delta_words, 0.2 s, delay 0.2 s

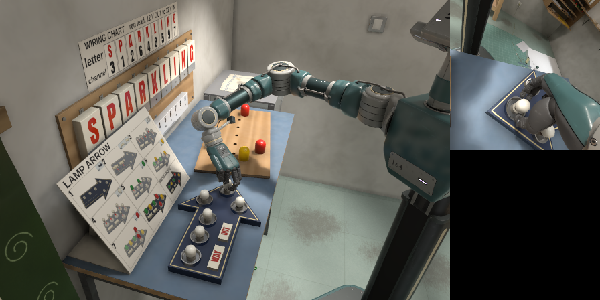R 28 694 857, -2 100 -1, 68 1 -74, 35, tips 15 22 124, 23 72 125, 7 72 125, -10 40 66, -22 39 59. Base. Camera 758, 2 55 83, 100 -3 0

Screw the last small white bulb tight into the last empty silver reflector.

R left 1 near 1 tipaway 1 ccw 50 close 1t500501500i500501500m500499500r500500500l500500500 B500500500
